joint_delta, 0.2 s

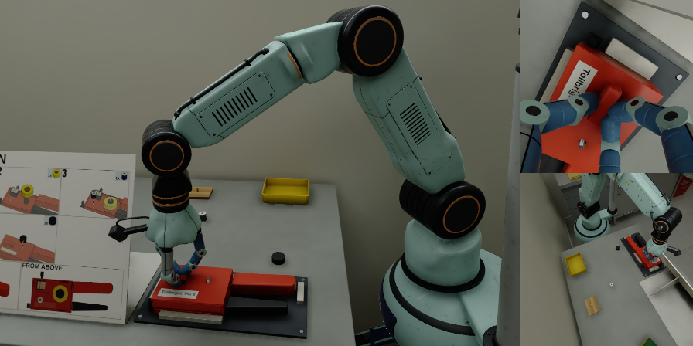R joints -22 16 93 -4 57 112, 465 185 55, 4 3 -100, 3 -100 -3, 8, tips 0 -16 145, 5 8 142, -6 8 142. Torso joints 143. Camera 237 656 508, 13 -89 -44, -99 -13 -3

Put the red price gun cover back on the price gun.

R501500499500500499502t500522488i483486485m517486486
